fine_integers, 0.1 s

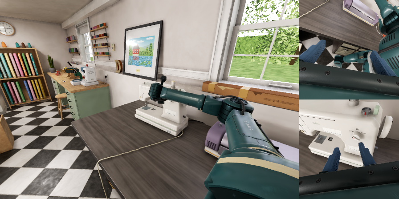R 535 -619 284, 40 -79 -47, -86 -50 12, 46. L 386 80 335, -28 -85 -45, -93 14 33, 110. Camera 96 -65 543, 67 -65 -36, -70 -71 0
53499,-61937,28448,20146,-10606,11146,4560,38628,7981,33511,15122,-14290,5397,11000

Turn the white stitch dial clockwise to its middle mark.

54186,-62791,28364,19176,-11415,9608,4560,38633,8003,33523,15113,-14285,5400,11000
